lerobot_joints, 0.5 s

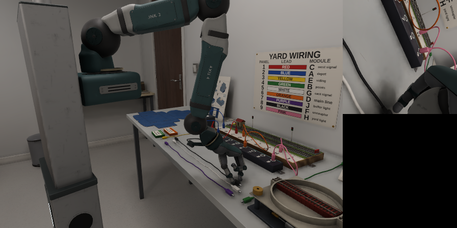R joints 40 71 123 -58 -36, 373 -274 20, -8 -40 -91, 98 -21 1, 6, tips 15 32 125, 16 62 126, 6 43 74. Torso joints 812. Base. Camera -174 -684 417, 56 79 -24, 81 -59 -4
{"j1.pos": 40.1, "j2.pos": 71.1, "j3.pos": 123.3, "j4.pos": -57.8, "j5.pos": -36.1, "grip.pos": 6, "thumb_x.pos": 15.4, "thumb_y.pos": 31.8, "thumb_z.pos": 124.6, "index_x.pos": 15.6, "index_y.pos": 62.1, "index_z.pos": 125.7, "middle_x.pos": 6.0, "middle_y.pos": 43.4, "middle_z.pos": 73.9, "t1.pos": 811.5, "forward.pos": 0.0, "left.pos": 0.0, "turn_left.pos": 0.0}

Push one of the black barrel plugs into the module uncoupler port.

{"j1.pos": 40.1, "j2.pos": 72.5, "j3.pos": 122.1, "j4.pos": -58.0, "j5.pos": -36.4, "grip.pos": 0, "thumb_x.pos": 14.8, "thumb_y.pos": 36.9, "thumb_z.pos": 124.5, "index_x.pos": 15.5, "index_y.pos": 55.9, "index_z.pos": 125.6, "middle_x.pos": 5.8, "middle_y.pos": 43.3, "middle_z.pos": 73.3, "t1.pos": 811.5, "forward.pos": 0.0, "left.pos": 0.0, "turn_left.pos": 0.0}
